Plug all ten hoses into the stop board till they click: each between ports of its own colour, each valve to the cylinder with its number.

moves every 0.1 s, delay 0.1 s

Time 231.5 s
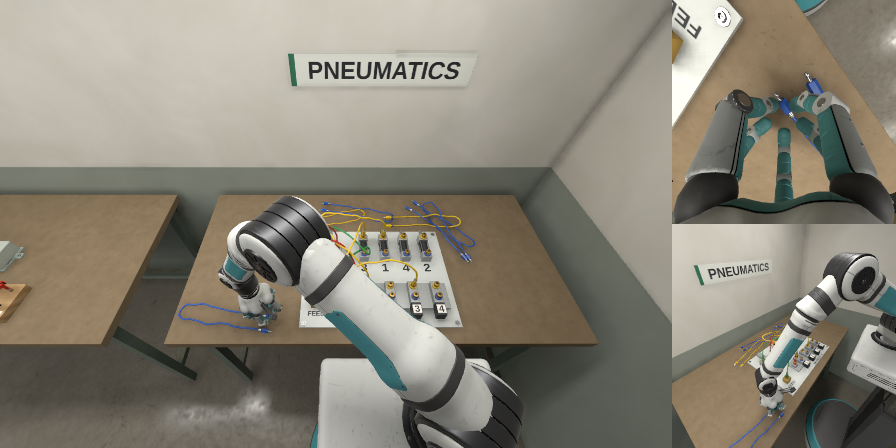C550 R446721341512599498402512514033t500476646i523493647m514520646r486520647l477492647e487575308

R501508499
R501506499
R501503499
R501502499
Rt500502500i498501500m499499500r501499500l502501500
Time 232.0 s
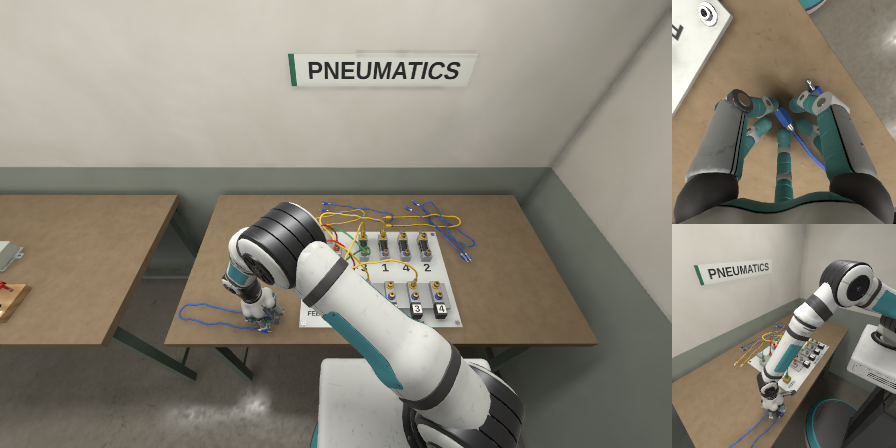C550 R446726341512599499402512514033t500475646i523493647m514519646r486519646l477492647e485579308

Rt500505500i495502500m497497500r503497500l505502500
R502502499
Rt500505500i495501500m497497501r502497501l505502500
Rt500505500i495501500m498497501r502497501l506502500
Rt500506500i495501500m497497501r499501501l506501500
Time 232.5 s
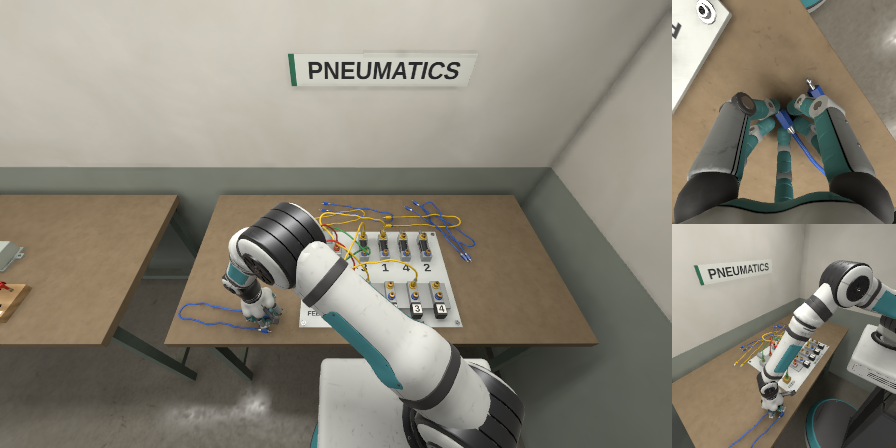C550 R446726341511599499402512514025t500478647i518494647m512516646r489516646l481494647e485579309

Rt500507499i495502500m500501500l506502500
Rt500504499i494502500l506502500
Rt500502498i494502499l502500499
Rt500505498i498501499m499498499r501498499l503500498
Rt500508496i493502495m496494497r504494497l508502495
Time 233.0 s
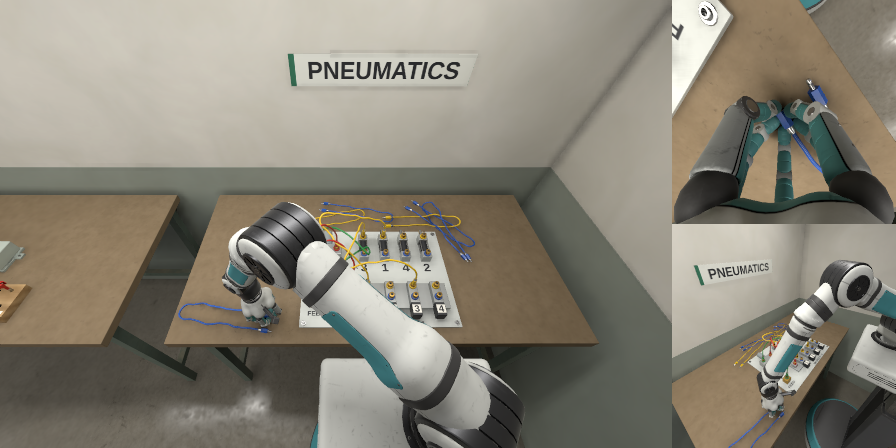C550 R446726341512599499402512514024t500481648i513496648m512517647r488517647l487496648e485579309

Rt500511495i489503493m493490495r507490495l513504493
Rt500513494i487504492m492489494r508489494l514504492
R501499498
R501497498t500512494i488503493l513503493
R501494499t500509495m491492494r508492494l514501493
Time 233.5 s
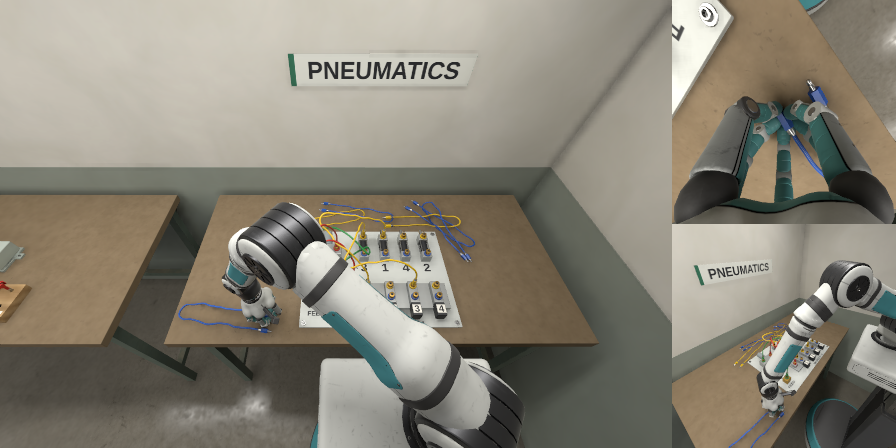C550 R446726341512599499402512514018t500484647i512498646m511513646r489514646l488498646e485579308

R501491500
R501490499
R501492499
R501495499t500508496i488500494m490493494r509493494l513500493
hold
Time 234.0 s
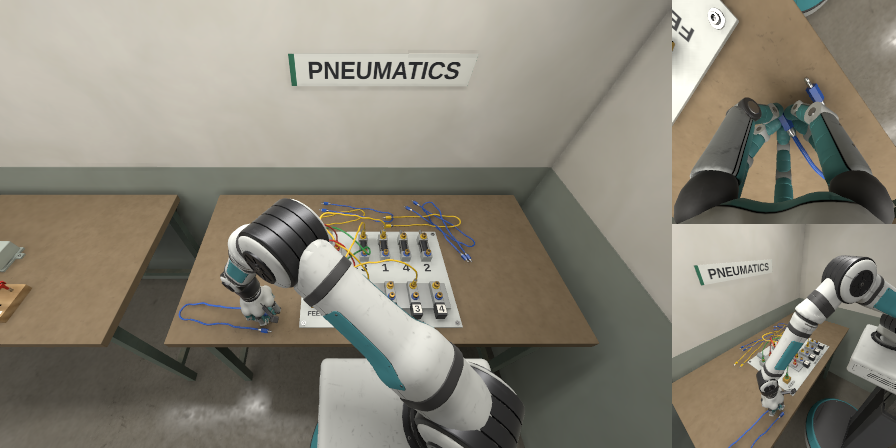C550 R447722341512599499402512514018t500485646i512498646m511513646r489514646l488498646e487576308

hold
R501497499t500511494i484502491m487490492r512490492l518500490
R501495499t500519488i473505481m481481482r519481483l528504480
R501495499t500526481i465508470m476474472r524474473l537506469
R501495499t500526481m476474472r524474473l537507468
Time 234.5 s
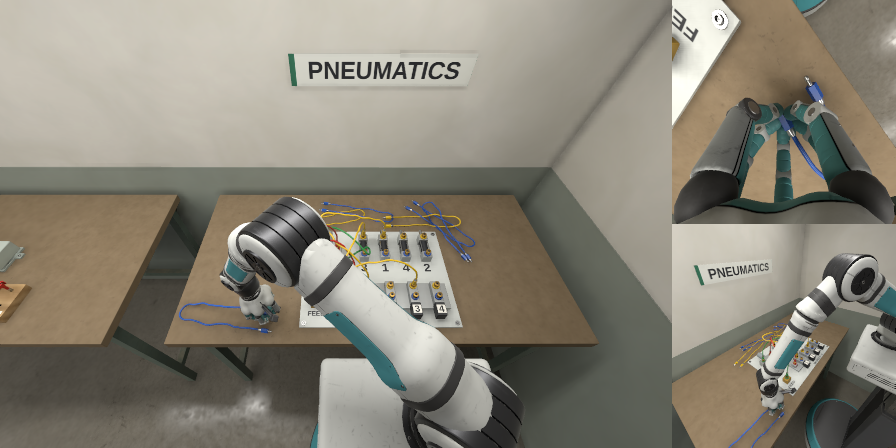C550 R447721341512599499402512514015t500486646i511498646m510512645r490513645l489498646e487575307

R501492499r523475473l536506469
R501488499t500519486i469507474m476477474r523478475l533507472
R501485499m476478474r524479475
R501483499t500518486
R501485499i469506474l533506471
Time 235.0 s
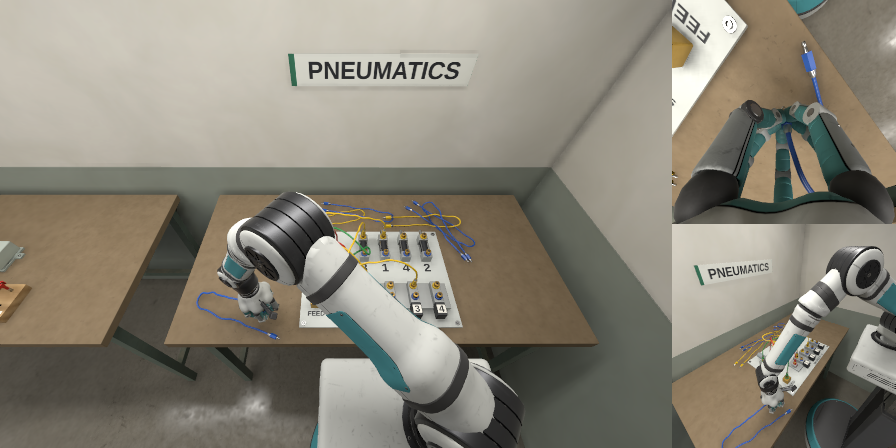C550 R447716341512599498402512514008t500492642i509498644m510510644r490510644l491498645e488572306

R501488499m475478474
hold
Rr525480474
Rl533505471
Ri469505474
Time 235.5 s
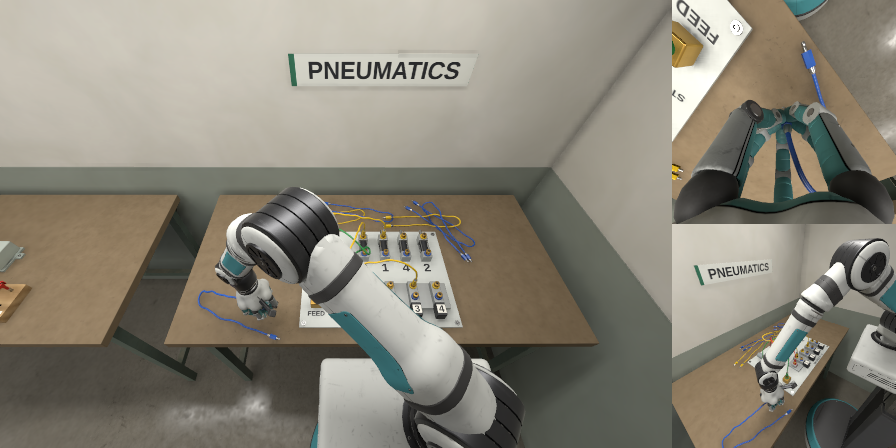C550 R447712341512599498402512514008t500492642i509497644m510510644r490510644l491497645e490568305

R501498499r525480475
Rm474478474l533505472
R501498500t500517487i470505476m475480475r525481476l532504473
R499495505t500514490i474503481m477483480r523485481l528502479
R497489513t500511492i477501484m478486483r521488484l525501482
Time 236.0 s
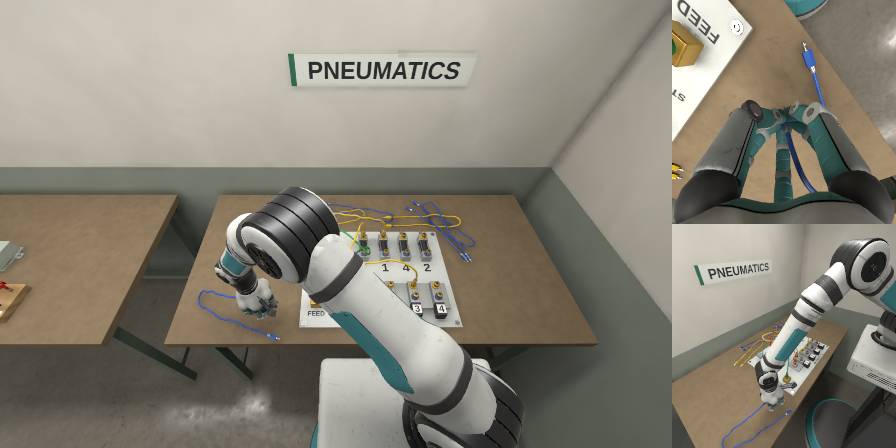C550 R447711341512599498402512514008t500492642i509497645m510510644r491510644l491497645e490568305

R494480524t500510494i479500487m479488485r520490486l523500484
R491472535t500509495i480500488m480490487r520492488l522500486
R489467541501501501500t500509495i481499489m480491487r519493488l521499487
R489466542t500508495i482499490m480491488r519493489
R491465542501500502500m481492488r519494489l520499488
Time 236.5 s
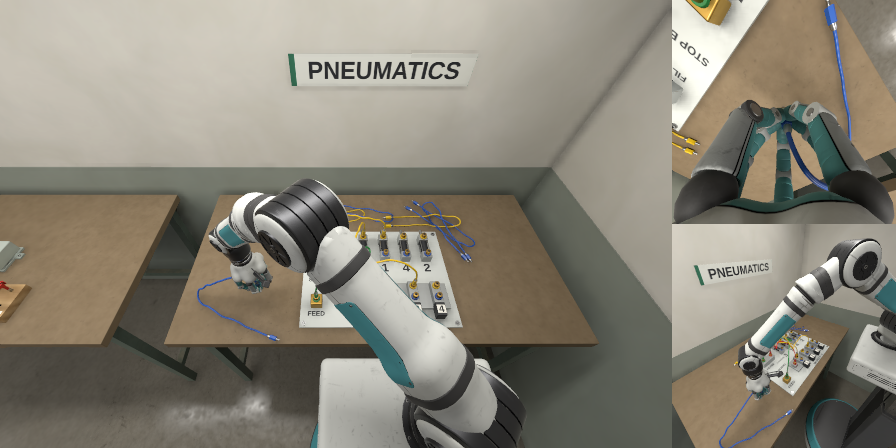C550 R441698359511599499402511514009t500491643i510497645m510511645r491511645l491497645e493568309

R495465542501500503500i483498490
R501464541501500503500l519498488
R508464540501500503500t500507495r518494490
R515464538501500504500m481492488
R522464536501500505500i484498491m480493488l519497489
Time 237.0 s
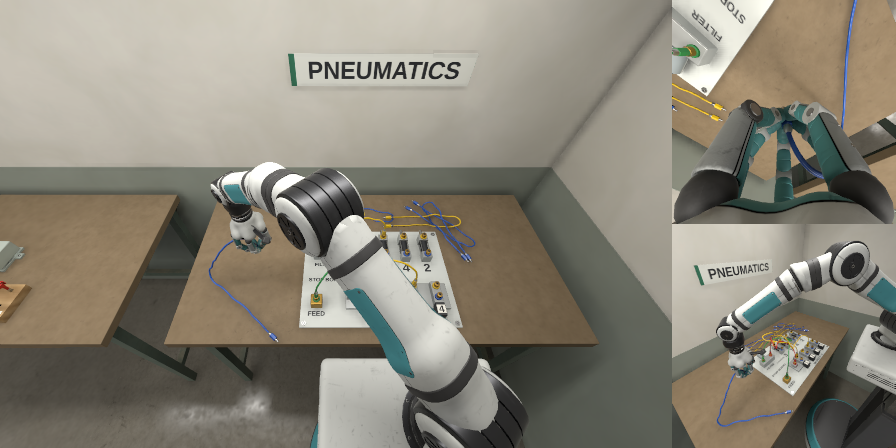C550 R441679382506600500401506514010t500491643i510496645m510511645r491511645l491497645e499569315

R527464534501501504500t500507496
R531465532501501504500
R534467530501500505500
R538469526501500505500
R544473519501500504500i484498491
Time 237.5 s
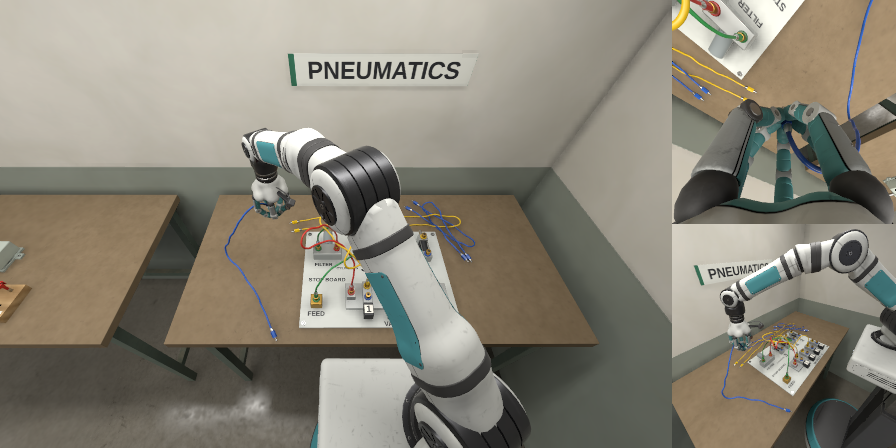C550 R457660401497600501401497515010t500491643i510496645m510511645r491511645l491496645e510563319

R550477512501501504500i483506488m489488490r509488490l517506488
R553483504501501505500
R555487497501500505500t500508496r510488491
R556491492501500504500
R556494490501501504500
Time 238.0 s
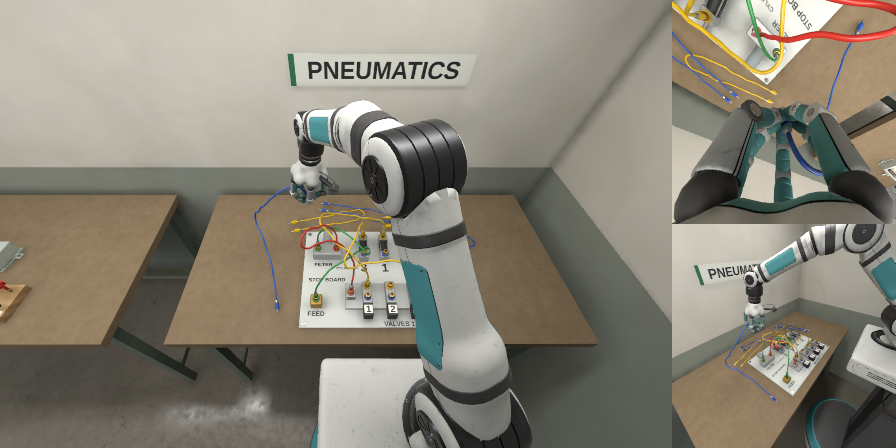C550 R485651405488599503402488516010t500492643i510497645m510511645r490511645l490497645e526551316

R555497489501501504500
R555501489501500504500
R552512490500500504500r511488490
R548524491500500503500
R539536493500500503500
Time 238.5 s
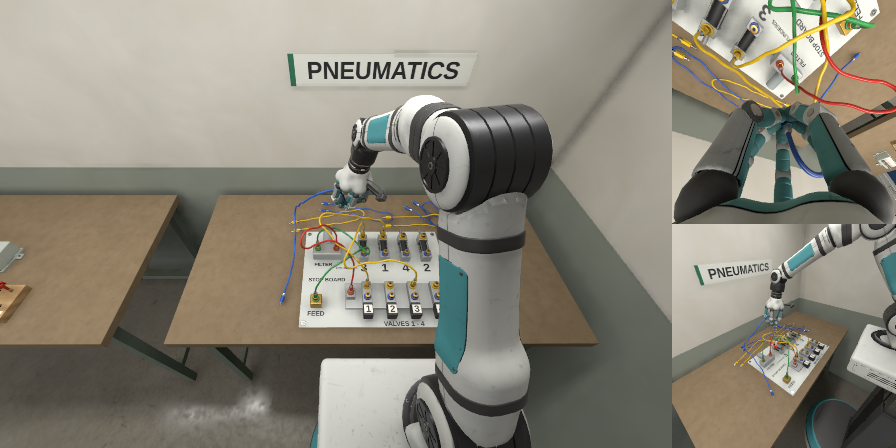C550 R513654400480598505403480516010t500492643i510498645m510511645r490511645l490498645e541542310

R531544495501500503500
R524549496501501502500
R519551496501501502500
R515550497i483504489
R513549497500500501500
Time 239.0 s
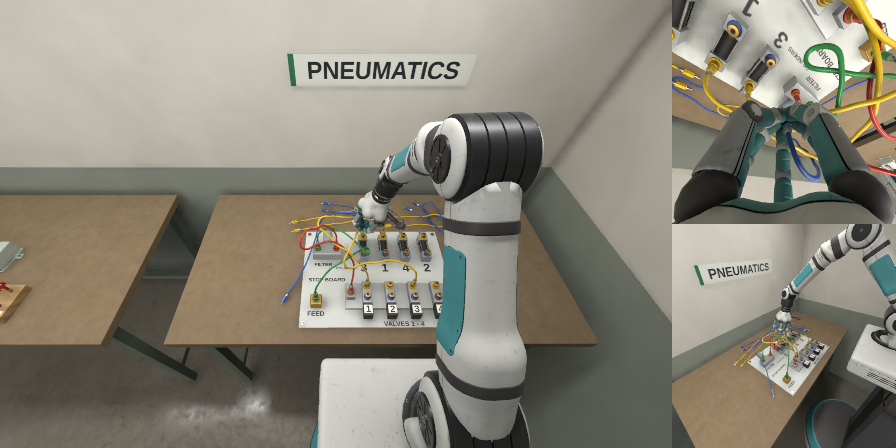C550 R528683398475597506405475517010t500492643i510498645m510511645r490511645l490498645e547551321

R509543498i483505488m488487490l518505488
R506535499
R503524499
R501514498
R501506498
